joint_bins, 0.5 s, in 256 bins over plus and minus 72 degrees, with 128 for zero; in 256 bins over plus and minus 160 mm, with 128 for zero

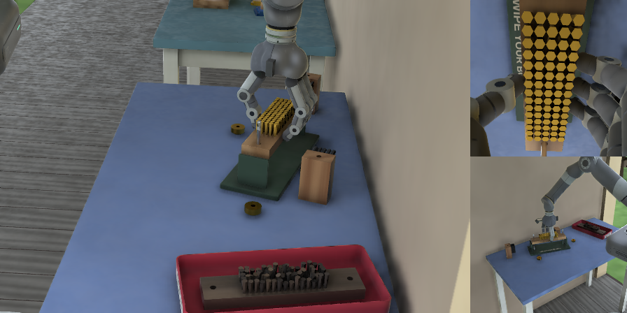R joints -4 51 4 89 -18 47 25, 668 71 100, 0 0 -100, 89 -45 1, 51, tips 0 -39 175, 30 36 178, 0 36 178, -30 35 178. Torso joints 850. Camera 414 -1291 729, 11 88 -46, 99 -11 4

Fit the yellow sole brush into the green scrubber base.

128 139 127 124 130 119 131 61 128 128 128 128 128 128 128 128 128 128 128 128 128
